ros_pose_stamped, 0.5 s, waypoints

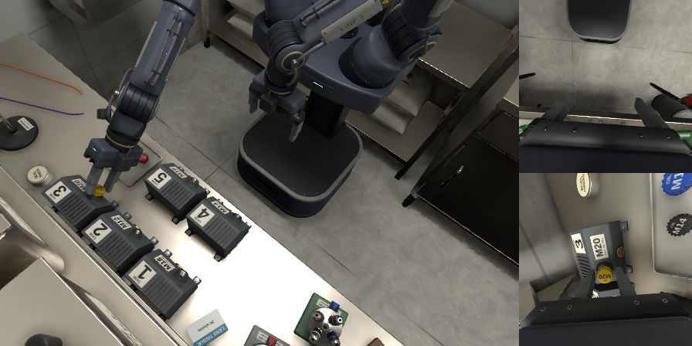R 800 -124 74, 70 0 -71, -71 11 -70, 38. L 437 86 164, 0 0 -100, 0 100 0, 110. Camera 893 351 840, -42 -26 -87, -64 77 8
right_pose: {position: {x: 0.8003, y: -0.1242, z: 0.0744}, orientation: {x: -0.617, y: 0.690, z: -0.252, w: 0.283}}
right_gripper: {position: 0.0378}
left_pose: {position: {x: 0.4373, y: 0.0855, z: 0.1641}, orientation: {x: 0.000, y: -1.000, z: 0.000, w: 0.001}}
left_gripper: {position: 0.1100}

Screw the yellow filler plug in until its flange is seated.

right_pose: {position: {x: 0.8005, y: -0.1240, z: 0.0743}, orientation: {x: -0.728, y: 0.570, z: -0.298, w: 0.238}}
right_gripper: {position: 0.0000}
left_pose: {position: {x: 0.4372, y: 0.0858, z: 0.1641}, orientation: {x: 0.000, y: -1.000, z: 0.000, w: 0.000}}
